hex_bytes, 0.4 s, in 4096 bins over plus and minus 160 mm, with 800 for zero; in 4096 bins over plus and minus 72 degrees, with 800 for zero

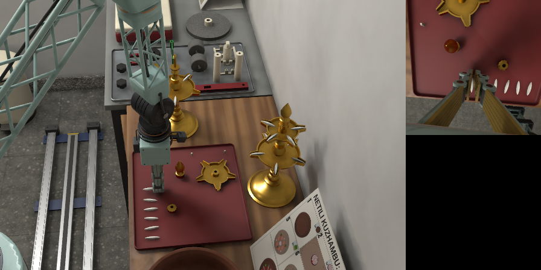R -113 1245 939, 0 100 0, 7 0 -100, 6. Camera 1283, 1 74 68, 100 -2 0

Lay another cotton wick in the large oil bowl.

8DB6674A97F9809874F5B
